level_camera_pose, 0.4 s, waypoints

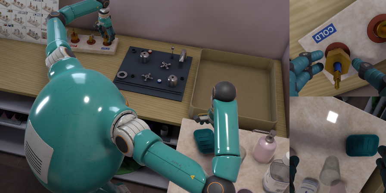R 255 933 677, -1 100 0, -19 0 98, 126, tips 0 -75 146, 12 74 147, -12 74 147. L -212 1112 1520, 1 100 0, -74 1 67, 47, tips 0 32 145, 12 -32 147, -12 -32 147. Base. Camera 1187, 1 73 68, 100 -1 0
R564733419499600500481500598126t500500500i500500500m500500500 L447778630501600500426501567047t500500500i500500500m500500500 B500500500

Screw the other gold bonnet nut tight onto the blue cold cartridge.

L447778630500600500400500492038t500497501i500505500m500504500
